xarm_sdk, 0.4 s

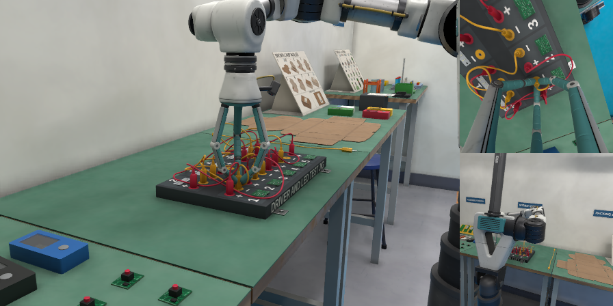R 443 220 849, 0 1 -100, -49 87 1, 5, tips 0 -8 198, 8 5 198, -8 6 199. Base. Camera 108 947 1102, 42 -87 -25, -90 -44 1
arm.set_servo_cartesian([442.7, 219.9, 848.7, 179.6, 0.1, -150.6])
arm.set_gripper_position(26)
arm.move_thumb(0.0, -7.9, 197.6)
arm.move_index(7.5, 5.4, 198.3)
arm.move_middle(-8.2, 6.0, 198.7)
base.move(0.0, 0.0, 0.0)

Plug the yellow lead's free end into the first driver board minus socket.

arm.set_servo_cartesian([442.4, 221.3, 853.0, 180.1, 0.0, -150.6])
arm.set_gripper_position(117)
arm.move_thumb(0.0, 12.6, 189.9)
arm.move_index(-18.0, -10.9, 185.8)
arm.move_middle(17.9, -10.4, 185.9)
base.move(0.1, 0.0, 0.0)
